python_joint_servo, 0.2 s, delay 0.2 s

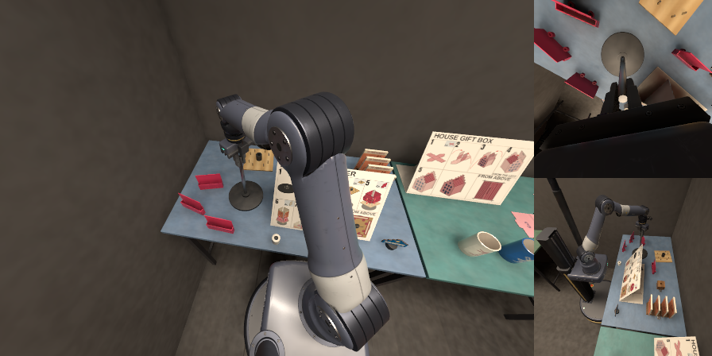R joints -41 41 66 0 73 167, 464 346 250, 0 0 -100, 81 -59 1, 15. Torso joints 555. Base. Head 10 53. Camera 15 167 772, 59 10 -80, 17 -99 0
arm.servo_j([-0.710, 0.723, 1.148, -0.005, 1.269, 2.915])
arm.gripper.move(0.015)
torso.move(0.555)
base.move(0.000, 0.000, 0.000)
head.move(0.167, 0.922)

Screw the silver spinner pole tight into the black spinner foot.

arm.servo_j([-0.715, 0.717, 1.160, -0.015, 1.251, 2.923])
arm.gripper.move(0.026)
